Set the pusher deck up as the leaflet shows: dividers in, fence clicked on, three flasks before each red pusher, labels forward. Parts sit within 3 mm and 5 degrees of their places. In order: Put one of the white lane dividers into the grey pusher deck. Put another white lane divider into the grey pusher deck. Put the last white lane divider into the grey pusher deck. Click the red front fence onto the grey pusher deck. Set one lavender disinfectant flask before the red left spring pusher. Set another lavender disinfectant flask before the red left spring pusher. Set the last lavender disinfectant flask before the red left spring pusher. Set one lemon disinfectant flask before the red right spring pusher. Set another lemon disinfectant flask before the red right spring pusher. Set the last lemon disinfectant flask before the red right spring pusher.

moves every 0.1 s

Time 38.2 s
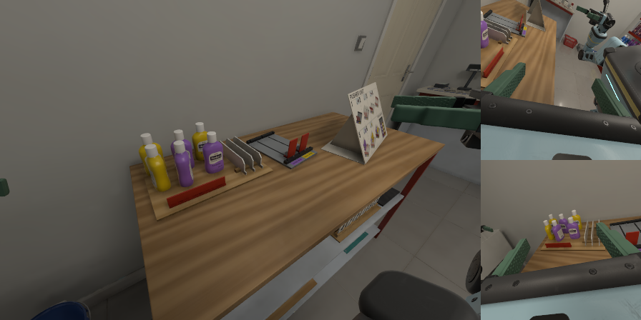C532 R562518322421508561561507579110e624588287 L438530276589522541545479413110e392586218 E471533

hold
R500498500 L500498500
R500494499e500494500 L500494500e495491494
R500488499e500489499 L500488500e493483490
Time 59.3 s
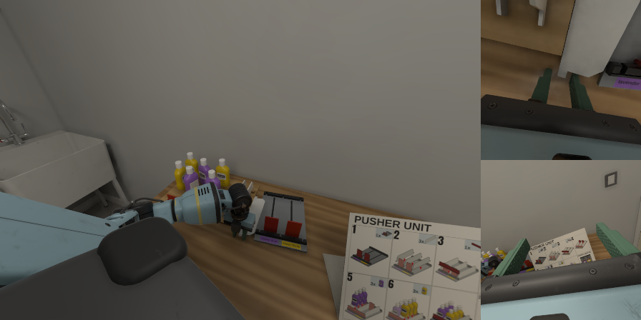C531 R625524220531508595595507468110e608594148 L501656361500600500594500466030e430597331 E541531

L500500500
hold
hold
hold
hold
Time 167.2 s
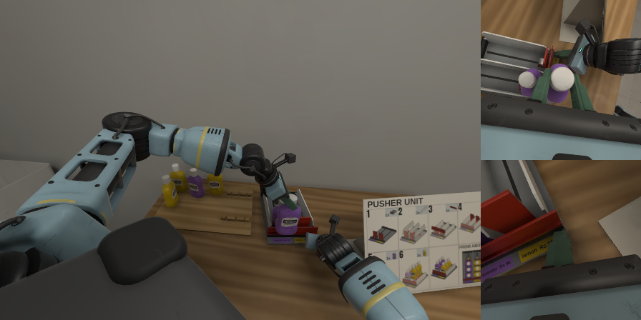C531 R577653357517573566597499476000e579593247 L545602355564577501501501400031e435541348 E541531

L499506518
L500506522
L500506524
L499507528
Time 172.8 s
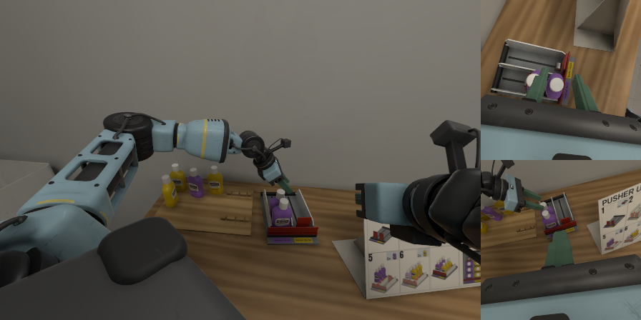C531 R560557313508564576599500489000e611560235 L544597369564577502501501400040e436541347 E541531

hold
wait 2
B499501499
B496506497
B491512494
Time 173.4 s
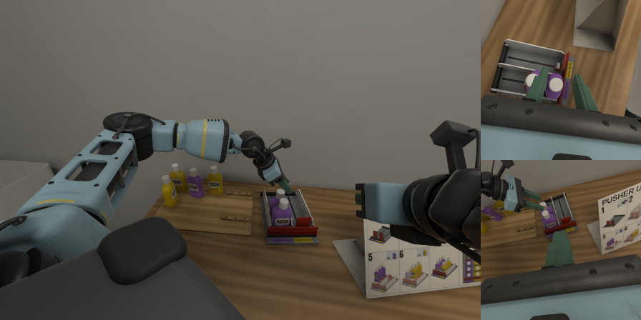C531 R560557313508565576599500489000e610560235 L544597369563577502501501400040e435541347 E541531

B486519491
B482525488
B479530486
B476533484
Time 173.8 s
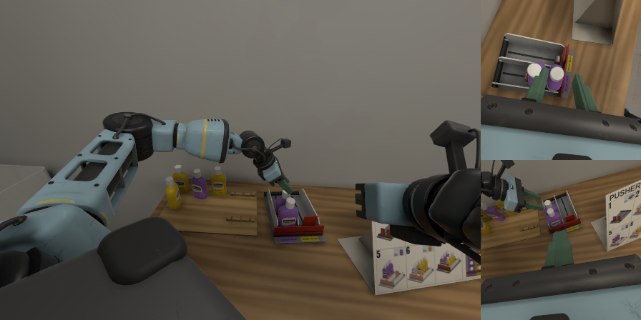C531 R560557313508564576599500490000e611560235 L544597369563577502501501400040e436541347 E541531

B475535483
B475535483
B476535484
B477532485
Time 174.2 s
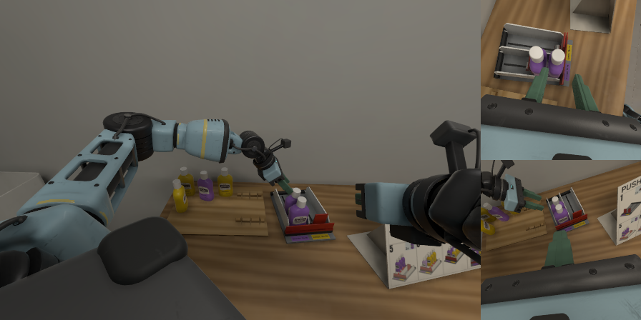C531 R560557313508564576599500490000e611560235 L544597369564577502501501400040e436541347 E541531

B480528487
B483523489
B487518491
B492511494
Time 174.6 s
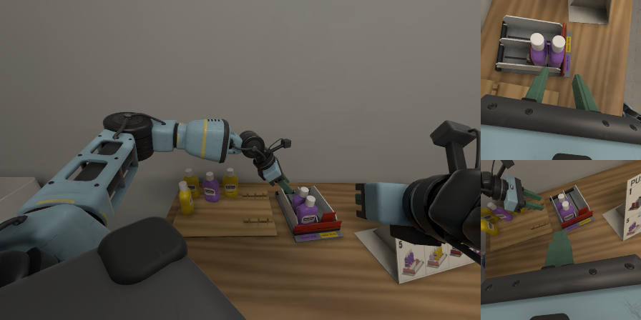C531 R560557313508564576599500489000e611560235 L544597369564577502501501400040e437541347 E541531

hold
hold
hold
hold
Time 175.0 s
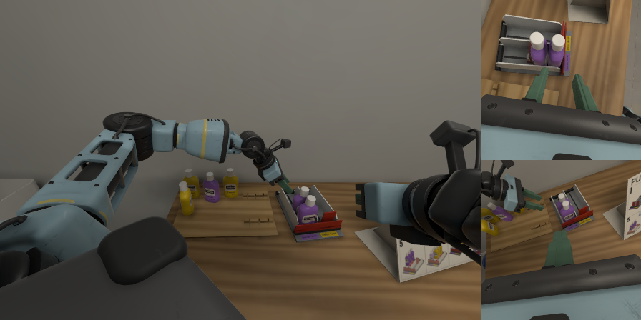C531 R560557313508565576599500489000e610560235 L544597369563577502501501400040e436541347 E541531

hold
hold
hold
hold
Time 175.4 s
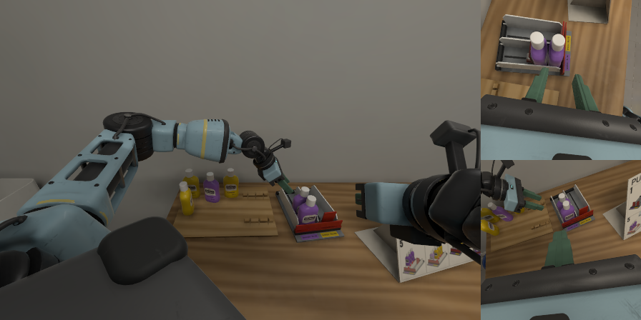C531 R560557313508565576599500489000e611560235 L544597369564577502501501400040e436541347 E541531

hold
hold
R500501500 L500502500
R501509501499500501500e501511503 L501511499499500501500e498526503
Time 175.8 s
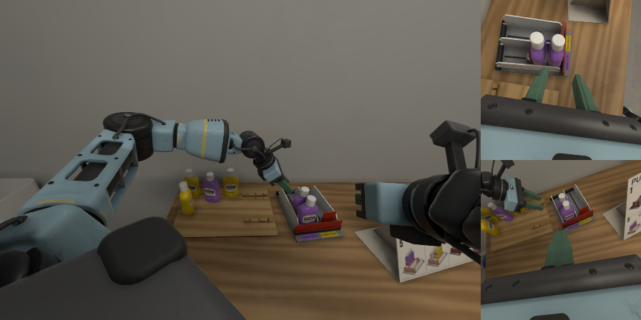C531 R560557313508565576599500489000e611560235 L544598369564577502501501400040e436541347 E541531

R502519502e502523508 L501521499e496553506
R501523502e503529513 L499525500499500501500e495565506
R499513500e503521513 L500512501e496558503
R498503498501500499500e501509509 L500501500501500499500e499546500
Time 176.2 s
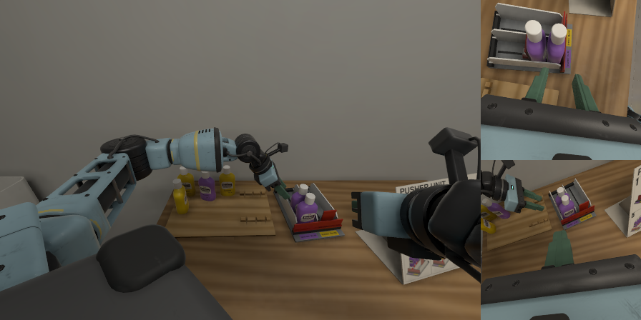C531 R556557308507566575599501490000e608563234 L540598363562578500501500400040e430557344 E541531

R499496497 L500494500502500498500e500527498
R499497499501500499500 L501495501501500499500e500510498
R500501500
L501502500
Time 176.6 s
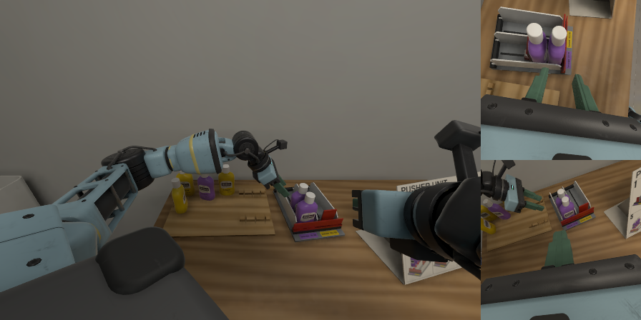C531 R555555307508564576599500490000e607561234 L539596363563577502501501400040e430563344 E541531

hold
E491497
E468489
E437479
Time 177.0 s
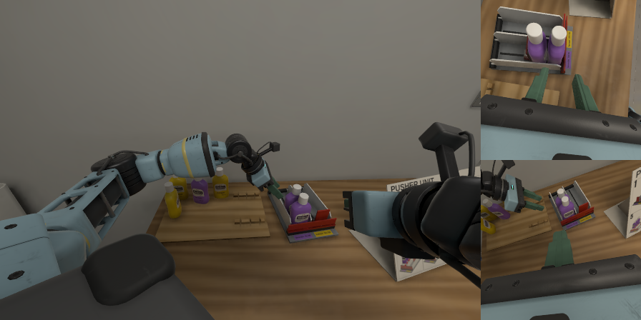C529 R550556310503564576600500496000e607562241 L530596365563577506508501400040e423563338 E537530

E413471
E409470
E427476
hold
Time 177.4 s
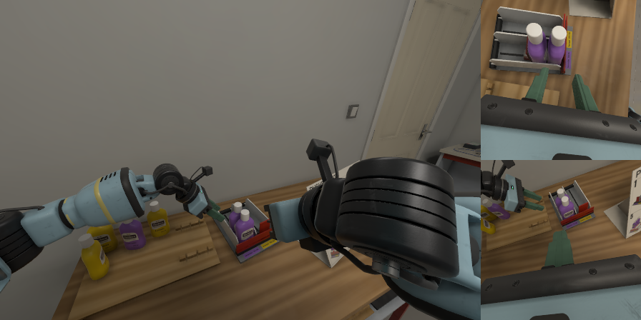C523 R519558321476564573595500531000e596564276 L481599366557577527542501409040e390566303 E517523

hold
hold
hold
hold
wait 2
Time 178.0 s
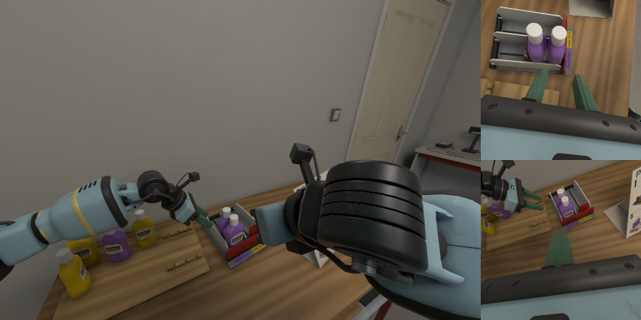C522 R515559322473564572594500535000e594565279 L476599365556577530546501411040e387566299 E515523

R502512510 L483501501500502500516
R505524521501500501500 L465502502500503500500
R507533528502500501500 L451502504500504500500
R508537531503500501500 L446502504500505499500
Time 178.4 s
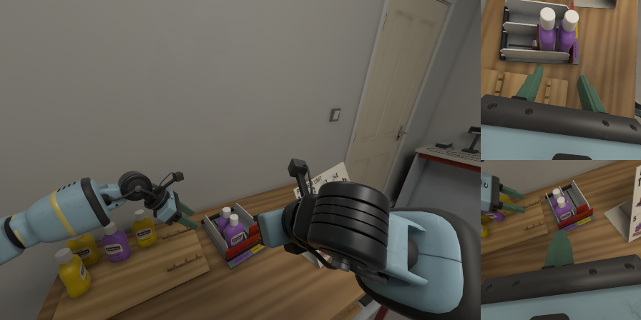C522 R517569331473563573594500535000e597571277 L461600366558577527541501409056e381565293 E515523

R509539533503501502500 L443502504500505499500
R509539534503501502500 L444503504499506500500
R509539534503500501500 L444502504500506500500
R509539534503500501500 L444503504500505500500
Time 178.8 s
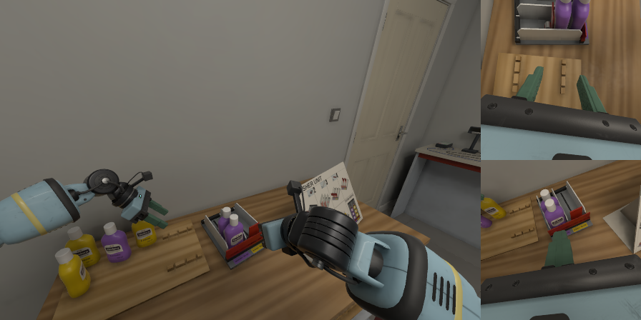C522 R521586345473560575594500534000e599582272 L436600367560577522533501406056e373564285 E515523

R509539533504500502500 L444503504500505500500
R509539533 L444502504500505500500
R509538534503501501500 L444503504499506500500
R509538534503501501500e493512498 L444502504499506501500
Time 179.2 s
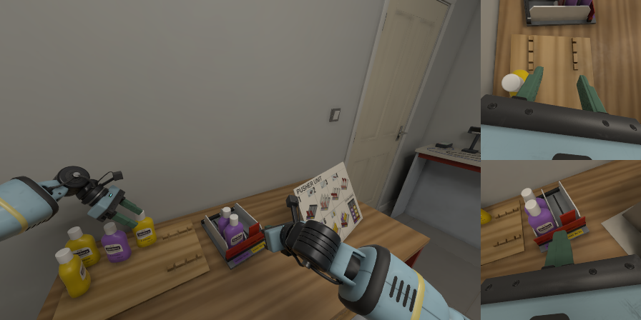C522 R525601358472557578594500534000e598589269 L415601369562576517527500404056e371563283 E515523

R508539534503500502500e492511499 L445502504500505501500
R509538534504500502500e488511500 L447502504500505500500
R509538534e484510502 L458502503500504500500
R508539534503501501500e481507505 L471502502500503501500
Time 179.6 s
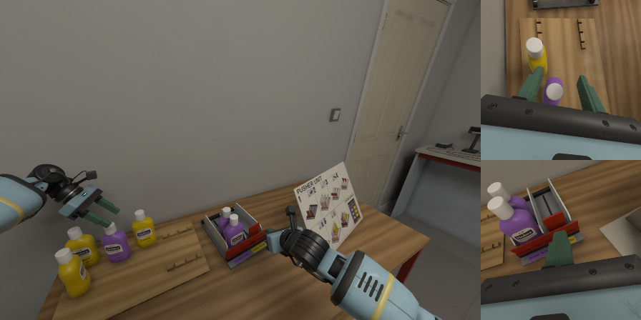C522 R529620374471553580594500534000e593593269 L392602370564576513519500402056e375563287 E515522

R508538533503501501500 L485501502
R508535531503500501500 L495500501
R507528526503500501500
R504520518502501501500
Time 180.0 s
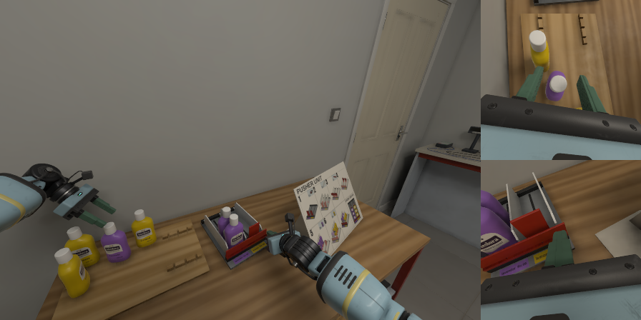C522 R532633384471550582594500534000e583594272 L389602370563576512518500402056e377563289 E515523

R502509510
hold
R500499501
hold
R499502500 L500502500
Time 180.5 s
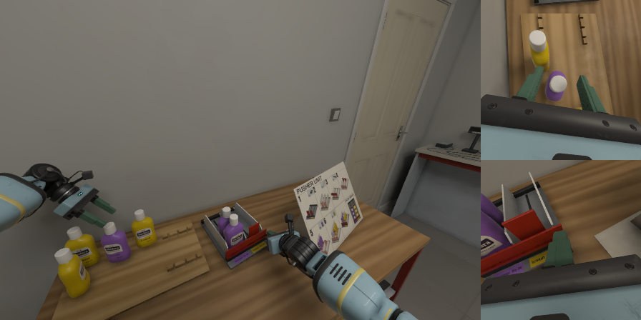C522 R533636387471549582594500533000e580594273 L389602370563577512518500402056e377563289 E515522

R499511501 L500511499500501500500
R498520501 L500521499499502500500
R497522501 L500525499
R499518501 L500523500
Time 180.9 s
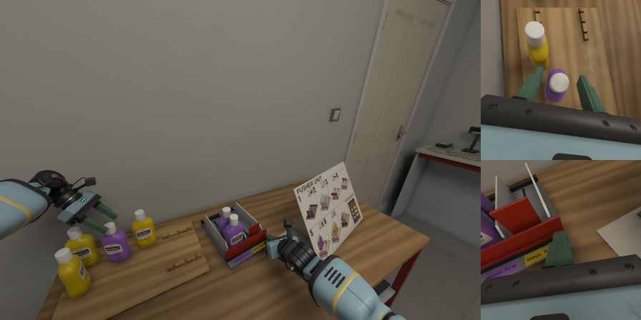C522 R532642387471549582594500533000e576596273 L390609370563577510516499401056e378565290 E515522

R500514500 L499518499
R501511499 L500513499
R500509500 L500507500
R500508500500500500500
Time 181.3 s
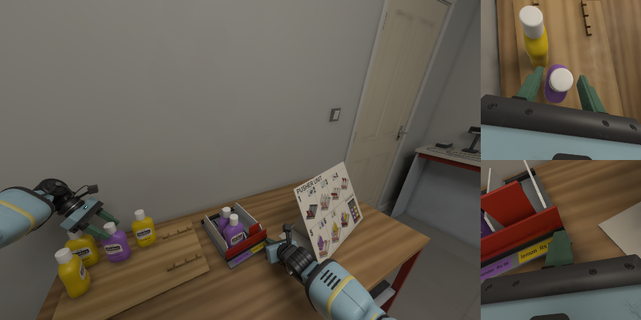C522 R532646388471548583594500533000e573596274 L389615370564577510517500401056e379568291 E515523

R501509500
hold
L500501501500500500460
L500501501500500500460
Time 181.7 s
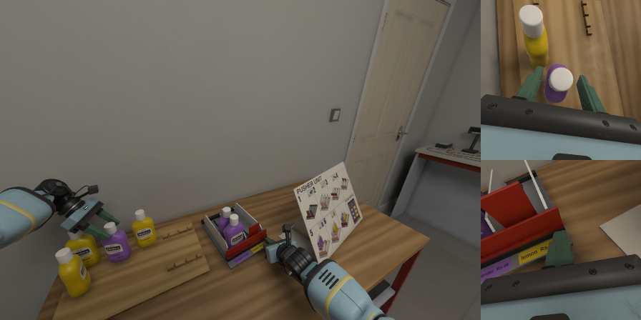C522 R532646388470547583594500533000e572596274 L389616370563577510517500401054e379568291 E515522

R502509498 L500500501500500500460
L500500501500500500461
hold
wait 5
L500499502
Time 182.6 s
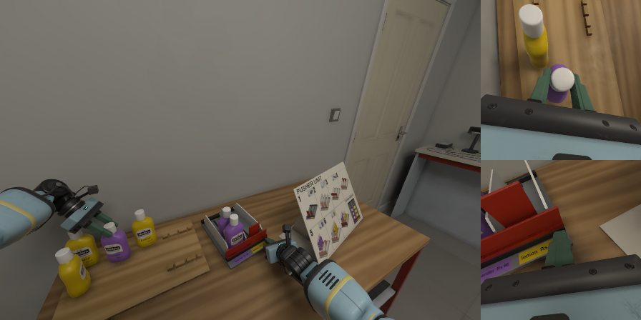C522 R532646388470547583594500533000e572596274 L389616370564577510517500401031e379568291 E515523

hold
hold
hold
L510491497e489493488
L519485491500499500500
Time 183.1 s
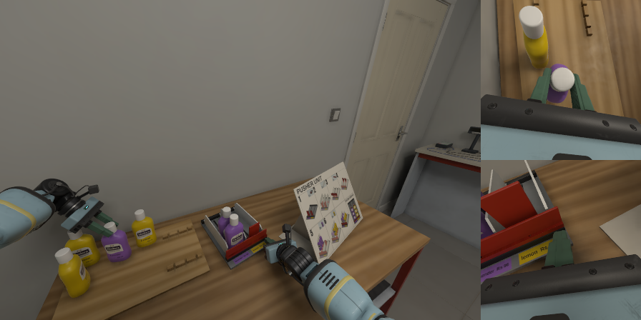C522 R532646388470547583594500533000e573596274 L391614369563577510517500401031e378567290 E515523

L528486484500497499500
L534492480500497499500
L539494478500497499500
L544494476500497499500
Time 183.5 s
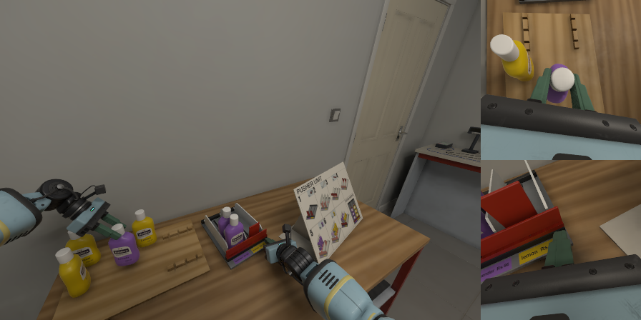C522 R532647388470547583594500533000e572596274 L405610362563577513521500402031e368563277 E515522

L547494474500497499500
L548494474500497499500
L549494475500496499500
L549494477499496500500
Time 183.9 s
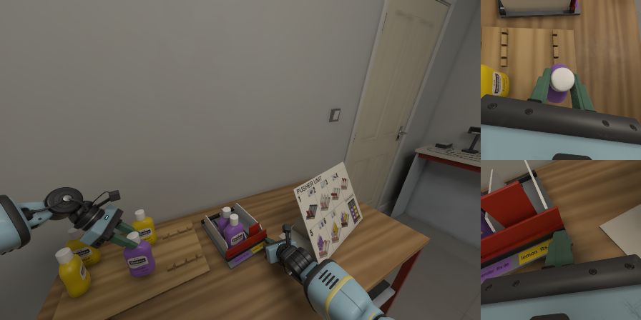C522 R532647388470547583594500533000e572596274 L422608352562576516525500403031e363558269 E515523

L549494480499496500500
L551493482500496499500
L551493483500496499500
L552493485500496499500
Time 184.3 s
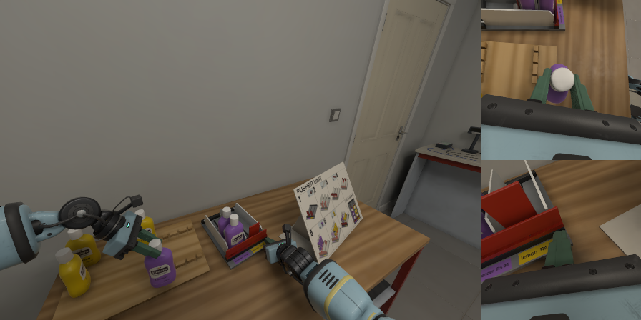C522 R532647388470547583594500533000e572596274 L446606342561577521532500405031e364559271 E515523

L552493489500496499500e513510522
L553493494500495499500
L553491501500494500500
L553491508499494500500
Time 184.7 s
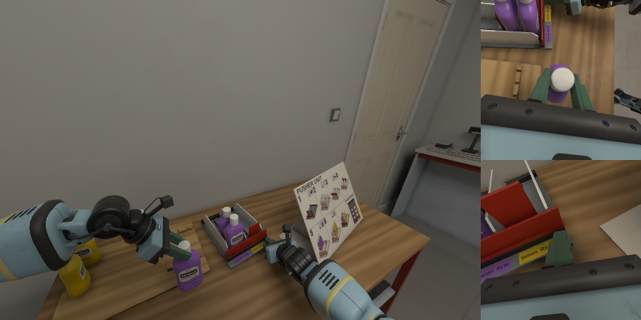C522 R532646388470547583594500533000e573596274 L469602339559576525539500408031e372565283 E515523

L550491516499494499500
L548492523500494499500
L545492529500494500500e543507536
L541491535500494500500e544502533
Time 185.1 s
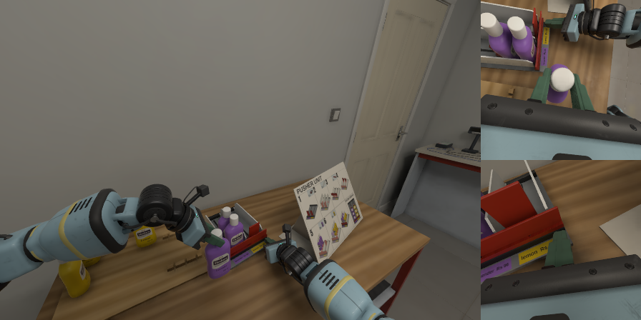C522 R532646388470547583594500533000e573596274 L489599348557576530547499412031e389571299 E515523

L536491539501493500500e543500528
L533492541501494500500e543499524
L527492538500495500500e538497519
L520495530500496500500e529497513
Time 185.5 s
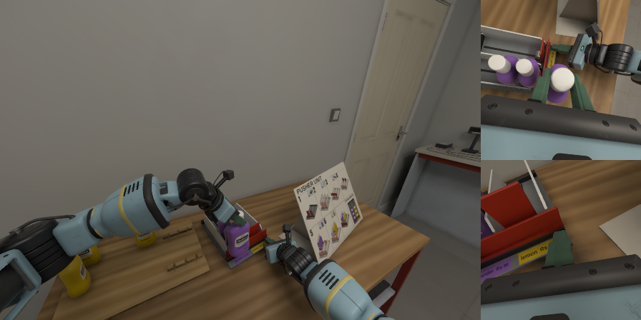C522 R532647388470547583594500533000e572596274 L503595364554577535554499416031e407570310 E515522

L512497519
hold
L500499503500499499500
L499500501
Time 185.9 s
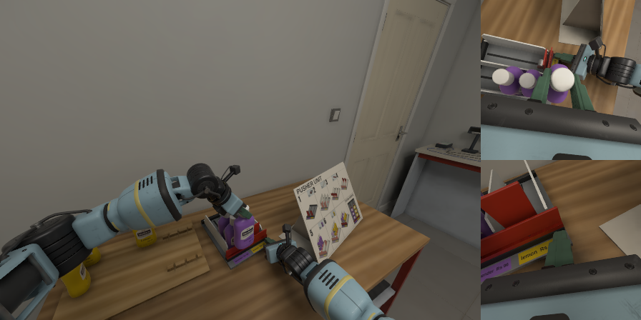C522 R532647388470547583594500533000e572596274 L507594369554576536556500417031e412570312 E515523

L499500501500500500500
hold
L500501501
L498503502
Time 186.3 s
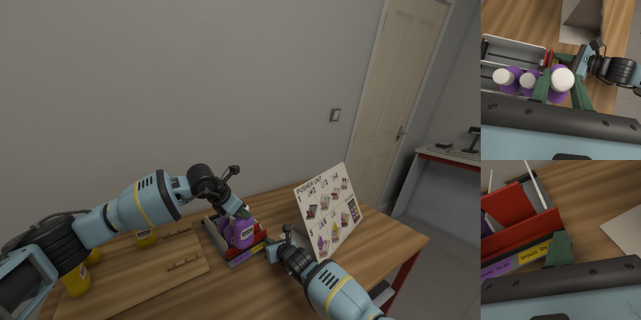C522 R532647388470547583594500533000e572596274 L506595369554576536556500417031e411570312 E515523

L496505504499500501500
L493506508
L491507513
L489507517
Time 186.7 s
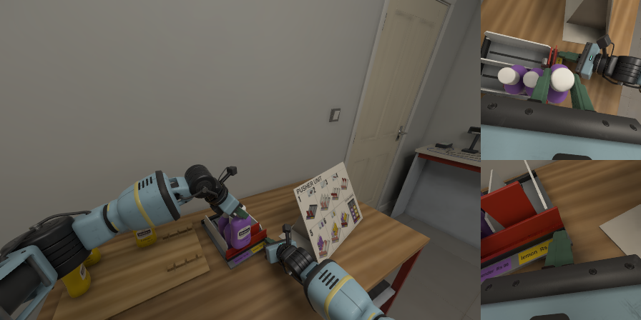C522 R532647388470547583594500533000e572596274 L504597373554577535556499417031e411571312 E515523

L487506520
L485506522
L483508524503499503500
L484508522
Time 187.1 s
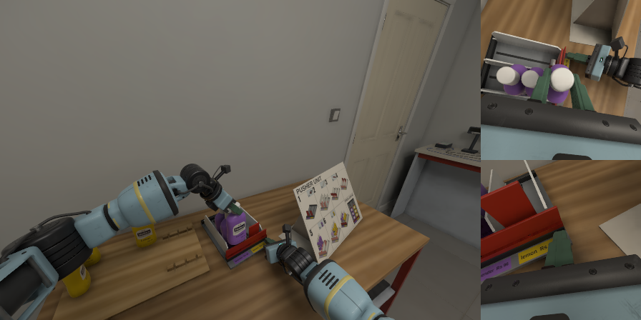C522 R532647388470547583594500533000e572596274 L499600380554577533556496417031e411571312 E515522

L486506519
L491504514
L495503508
hold
hold
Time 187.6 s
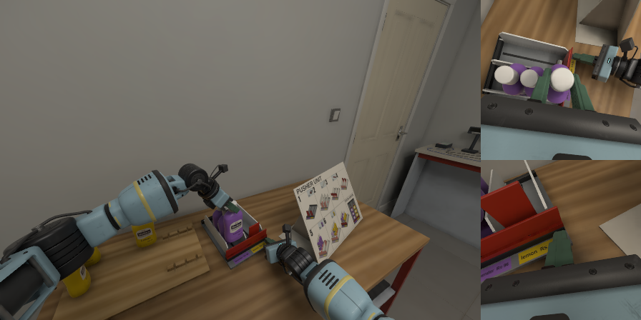C522 R532647388470547583594500533000e572596274 L496601383554577534556497417031e412571312 E515523

L497511503503500502500
L497520502504500502500
L497527503
L497527503
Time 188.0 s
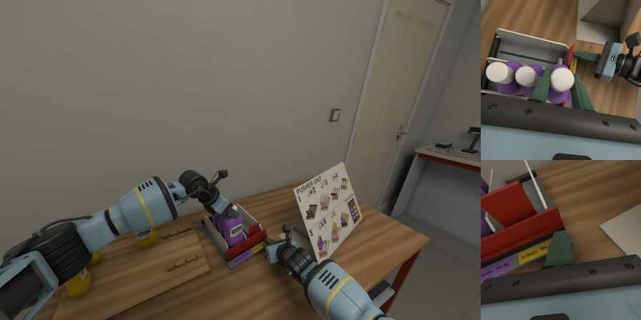C522 R532647388470547583594500533000e572596274 L497605383555576534556497417031e411574311 E515523

L499523501
L501515498
L502509497
L502507497
